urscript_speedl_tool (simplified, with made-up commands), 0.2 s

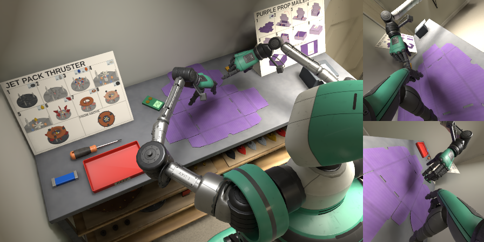R 245 938 990, -27 91 33, -88 -9 -47, 72, tips 15 -12 123, 15 105 124, 6 44 75, -10 40 67, -21 39 60. L 96 934 848, -7 99 13, -83 1 -55, 96, tips 15 12 123, 21 -106 124, 4 -106 125, -13 -107 122, -28 -104 102. Base. Camera 1035, 1 79 61, 100 -1 0

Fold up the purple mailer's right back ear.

right: speedl(in_tool([0.030, -0.007, 0.072, 0.00, 0.00, 0.00]), a=5)
right: rq_move(95)
right: set_thumb([0.001, 0.036, 0.007])
right: set_index([0.001, -0.069, 0.002])
right: set_middle([0.000, 0.000, 0.000])
right: set_ring([0.000, 0.000, 0.000])
right: set_little([0.000, 0.000, 0.000])
left: speedl(in_tool([0.016, 0.001, 0.121, -0.03, 0.01, 0.00]), a=5)
left: rq_move(13)
left: set_thumb([0.000, -0.037, 0.005])
left: set_index([0.000, 0.037, 0.005])
left: set_middle([0.000, 0.040, 0.000])
left: set_ring([0.000, 0.040, 0.000])
left: set_little([0.000, 0.028, 0.015])
set_base([0.000, 0.000, 0.00])
